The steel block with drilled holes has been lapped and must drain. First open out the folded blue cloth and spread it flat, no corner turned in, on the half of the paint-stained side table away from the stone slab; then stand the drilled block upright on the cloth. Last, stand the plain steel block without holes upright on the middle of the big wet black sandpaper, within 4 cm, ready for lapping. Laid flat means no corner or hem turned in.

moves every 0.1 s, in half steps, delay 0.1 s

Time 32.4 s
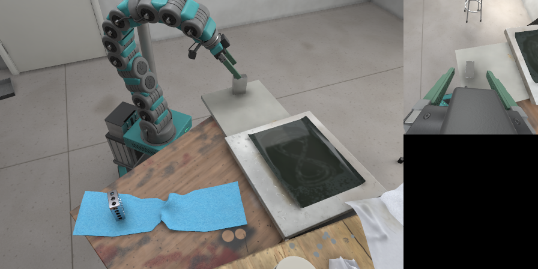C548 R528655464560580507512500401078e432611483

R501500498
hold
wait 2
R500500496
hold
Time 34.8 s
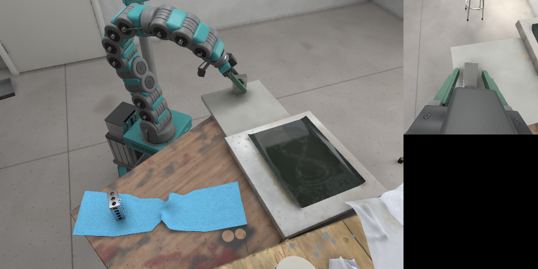C548 R535673465560580508513500401048e436615481

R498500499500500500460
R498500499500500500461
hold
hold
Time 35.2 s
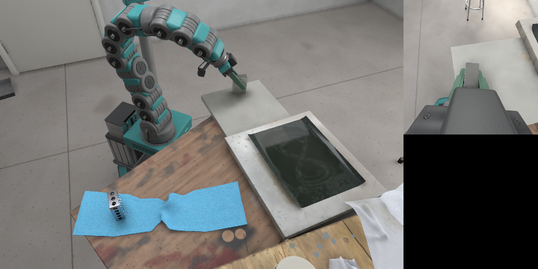C548 R535673465560580508513500401025e436615481

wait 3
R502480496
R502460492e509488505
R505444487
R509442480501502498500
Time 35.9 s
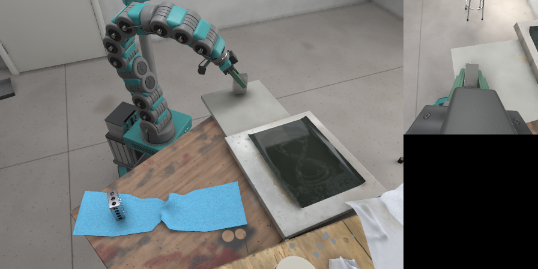C548 R535667464559580507513500401027e438613481

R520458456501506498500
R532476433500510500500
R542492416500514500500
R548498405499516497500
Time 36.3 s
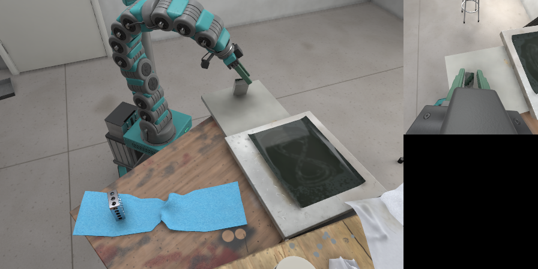C548 R541660453559580505507500400029e447611474

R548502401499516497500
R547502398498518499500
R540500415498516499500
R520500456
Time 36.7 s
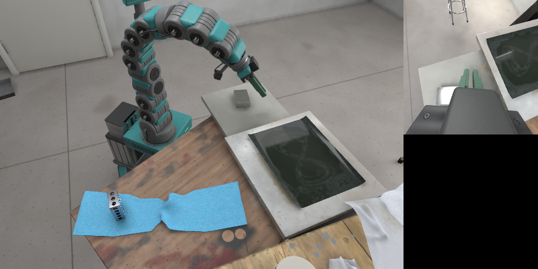C548 R550660434559580498497501400004e457612466

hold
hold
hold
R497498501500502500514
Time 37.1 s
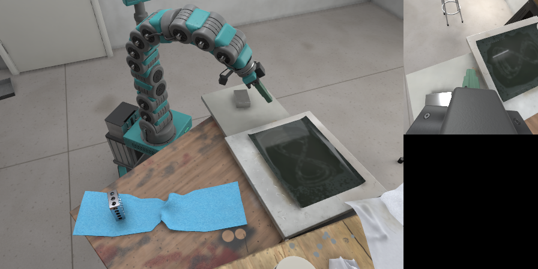C548 R553660428560580496493500400000e460612463

R494498506502512501500
R489496512502526501540
R483492523502542501540
R476490530503554504540
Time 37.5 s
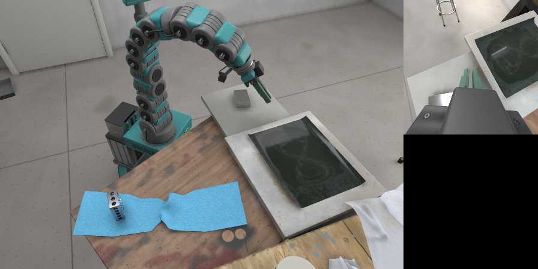C548 R551660430558581488479501402017e460611474

R472494535504560505540
R474498534503558504540
R482498520501534503538
R493498505502510501500e497498501
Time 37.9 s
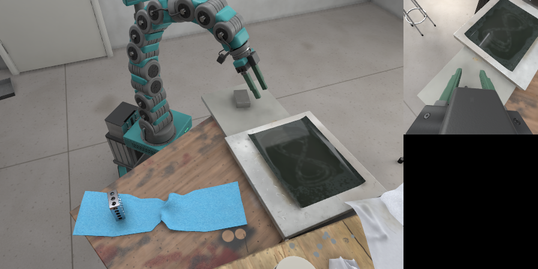C548 R546659437548582468443502418048e463612493

Re488492475
Re489494478
Re490496481
R496500503500504500503e492496489
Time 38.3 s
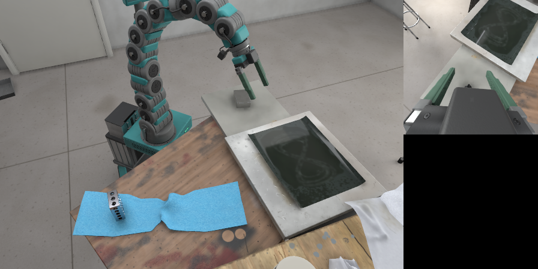C548 R546659438546582467439502421077e462611491

R485500519502528501500e507500529
R473498537503552504500e526508574
R464500549503560504500e539516587
R463502550504562505500e539518574
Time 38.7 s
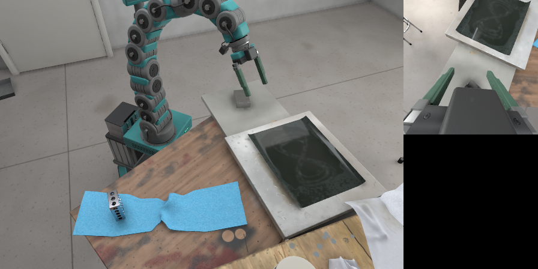C548 R543659442537583459424502435080e463611498

R462502552504562505500e541514554
R463504550504558505500
R470504543504548505500
R479500530505534503500
